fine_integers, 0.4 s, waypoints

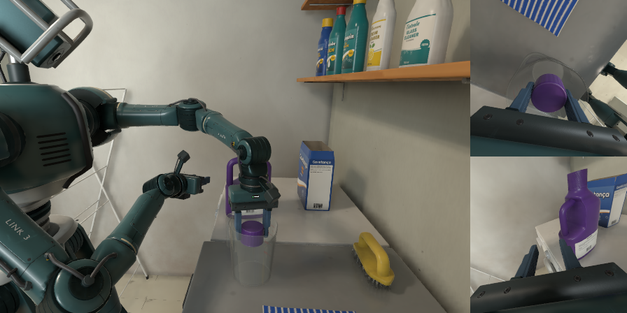R 378 226 175, 33 92 -20, 94 -33 0, 42. L 547 5 119, 0 1 -100, -97 -25 0, 57. Camera 539 -595 474, -6 96 -26, 100 6 0
37801,22617,17475,-16218,-11504,-13298,4181,54692,484,11871,-24788,19264,91,5660

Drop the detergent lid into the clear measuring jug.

37792,22613,17476,-16215,-11502,-13298,4181,54718,485,11315,-24784,19265,61,7160
